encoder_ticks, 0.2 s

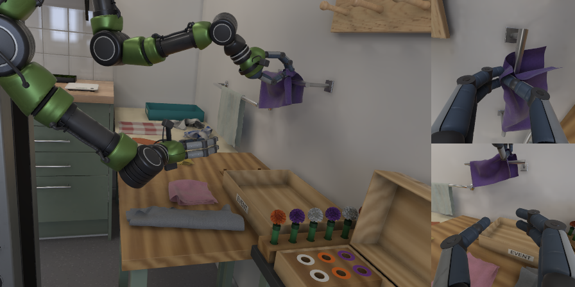R joints -7 -21 75 111 -62 -54, 408 -52 195, 91 39 12, 37 -91 17, 44, tips 0 -31 145, 12 30 147, -12 30 147. L joints -27 6 105 -21 -73 29, 658 49 400, 99 6 -12, -12 -1 -99, 0, tips 0 5 143, 12 -7 145, -12 -7 145. Torso joints 818. Camera 199 -919 455, 25 93 -28, 97 -23 10
1969,1804,2898,3315,1342,1436,44,0,-31,145,12,30,147,-12,30,147,1743,2112,3247,1809,1217,2381,0,0,5,143,12,-7,145,-12,-7,145,818

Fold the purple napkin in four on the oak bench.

1969,1804,2898,3315,1342,1436,44,0,-31,145,12,30,147,-12,30,147,1740,2102,3292,1808,1198,2366,0,0,-5,137,12,2,141,-12,2,141,818
